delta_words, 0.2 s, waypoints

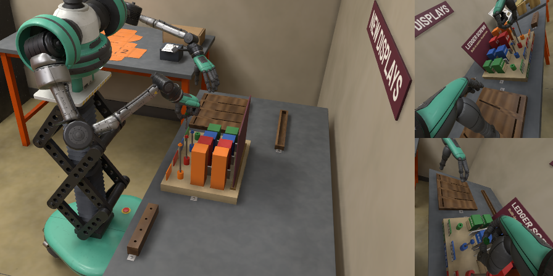R -34 825 1353, 3 100 7, 83 -7 55, 0, tips 17 35 106, 19 52 108, 6 45 63, -10 43 56, -22 41 51. L 25 852 1685, 9 99 -12, -56 15 81, 96, tips 15 12 123, 21 -105 124, 4 -107 126, -13 -107 122, -28 -105 102. Base. Camera 1804, 3 56 83, 100 -5 0

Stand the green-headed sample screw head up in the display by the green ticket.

R right 22 down 7 away 51 tipaway 0 open 1t503519488i504483486m500499501r500500500l500500500 L right 0 tipaway 0 close 1t500500500i500500500m500500500r500501500l500500500 B500500500
